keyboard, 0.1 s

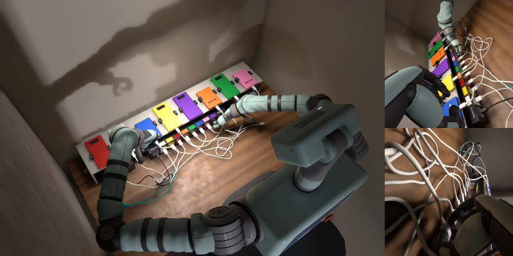R 144 1241 827, -37 86 36, -77 -7 -64, 5, tips 17 27 91, 16 51 92, 5 38 52. L -133 1030 583, -6 100 6, -66 0 -75, 9, tips 15 -24 90, 14 -55 92, 5 -36 62. Base. Camera 2074, 2 84 54, 100 -2 0

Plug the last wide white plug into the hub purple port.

R> a2 w1 x5 L> x1
